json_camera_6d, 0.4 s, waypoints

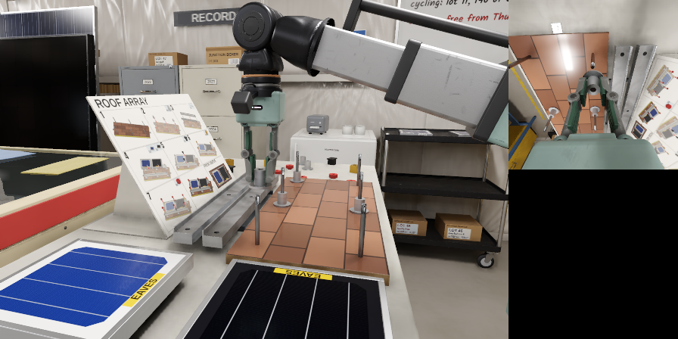R 11 5 600, 0 98 22, -96 -6 26, 21. Base. Camera 1157, 0 -98 -22
{"arm": {"position": [0.011, 0.005, 0.600], "rotation": [-0.263, 0.211, -0.941, -0.965, -0.059, 0.257], "gripper": 0.021}, "base": [0.000, 0.000, 0.000]}

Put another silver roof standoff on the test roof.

{"arm": {"position": [0.005, 0.013, 0.582], "rotation": [-0.263, 0.212, -0.941, -0.965, -0.059, 0.257], "gripper": 0.012}, "base": [0.000, 0.000, 0.000]}
